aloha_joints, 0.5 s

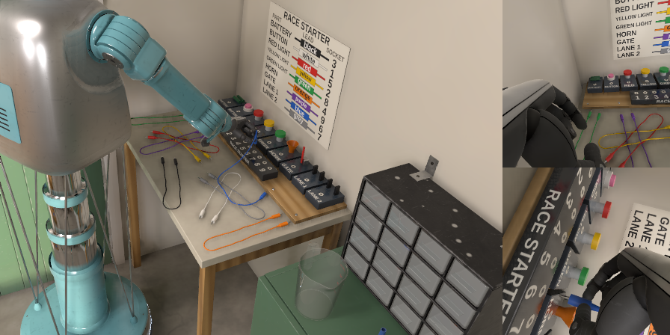R joints 38 27 -71 63 -28 -64 42, 553 -350 94, 25 -83 -50, 96 27 4, 0, tips 18 36 106, 19 58 108, 7 45 63. L joints 9 24 -15 135 35 -84 43, 382 113 297, -4 -50 -86, -100 8 -1, 12, tips 17 -28 107, 17 -66 108, 6 -44 74. Torso joints 468. Base. Camera -757 -979 994, 73 36 -58, 50 -86 9
[0.160, 0.422, -0.270, 2.348, 0.607, -1.458, 0.747, 0.12, 0.017, -0.028, 0.107, 0.017, -0.066, 0.108, 0.006, -0.044, 0.074, 0.662, 0.475, -1.242, 1.108, -0.487, -1.112, 0.732, 0.00, 0.018, 0.036, 0.106, 0.019, 0.058, 0.108, 0.007, 0.045, 0.063, 0.468, 0.000, 0.000, 0.000]

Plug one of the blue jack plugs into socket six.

[0.160, 0.422, -0.269, 2.348, 0.607, -1.458, 0.747, 0.13, 0.017, -0.028, 0.107, 0.017, -0.066, 0.108, 0.006, -0.044, 0.074, 0.654, 0.470, -1.242, 1.086, -0.505, -1.095, 0.762, 0.00, 0.020, 0.048, 0.100, 0.021, 0.046, 0.101, 0.007, 0.045, 0.062, 0.468, 0.000, 0.000, 0.000]
